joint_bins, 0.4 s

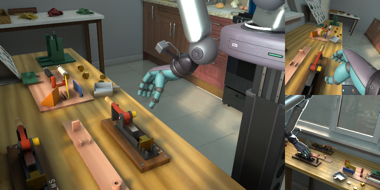R joints 34 59 19 137 52 -67 41, 339 -194 957, 43 -15 -89, -28 -96 3, 66, tips 15 6 124, 21 87 125, 4 87 125, -13 87 122, -28 89 109. Torso joints 859. Camera 820 396 1331, -56 -71 -43, -79 62 0

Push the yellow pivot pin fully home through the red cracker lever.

131 118 132 132 133 131 122 174 128 128 128 128 128 128 128 128 128 128 128 128 128 128 128 128
